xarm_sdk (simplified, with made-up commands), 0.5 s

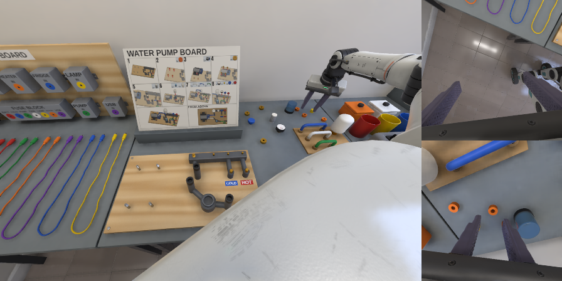R 370 -796 57, 14 -24 -96, 87 50 0, 44. L 330 430 270, 0 0 -100, 0 -100 0, 128. Base. Head -34 49. Camera 134 -43 513, 54 -37 -76, -56 -83 0
right.set_servo_cartesian([369.7, -795.6, 56.9, 179.9, 16.0, 119.8])
right.set_gripper_position(293)
left.set_servo_cartesian([330.1, 430.4, 270.4, 180.0, -0.1, 0.0])
left.set_gripper_position(850)
base.move(0.0, 0.0, 0.0)
head.move(-34.1, 49.0)

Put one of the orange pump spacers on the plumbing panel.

right.set_servo_cartesian([369.2, -792.4, 37.6, 179.9, 16.1, 119.8])
left.set_servo_cartesian([330.2, 430.2, 270.1, 180.0, 0.0, 0.0])
